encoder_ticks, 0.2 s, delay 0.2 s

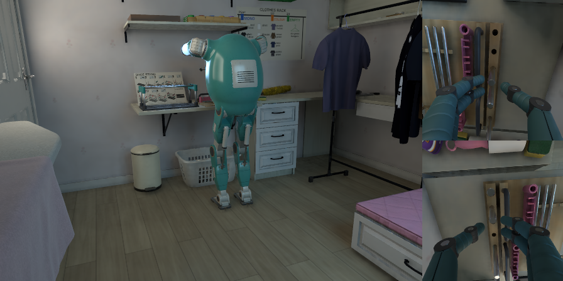R joints 103 58 -102 83 -72 70 41, 531 -233 922, -2 0 -100, -100 0 2, 27, tips 0 -22 146, 12 21 146, -12 21 146. L joints 99 24 -82 63 -83 83 59, 530 -9 916, -3 -1 -100, 100 2 -3, 27, tips 0 22 146, 12 -22 147, -12 -21 146. Torso joints 476. Base. Camera -2021 877 1067, 92 -32 -24, -34 -94 -2
3218,2707,892,2996,1224,2848,2519,27,0,-22,146,12,21,146,-12,21,146,3172,2321,1110,2764,1100,2988,2723,27,0,22,146,12,-22,147,-12,-21,146,476,0,0,2048

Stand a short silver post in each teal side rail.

3183,2689,887,2980,1205,2816,2518,14,0,-14,146,12,15,146,-12,15,146,3148,2307,1098,2754,1084,2963,2722,11,0,13,146,12,-12,147,-12,-13,147,476,0,0,2048
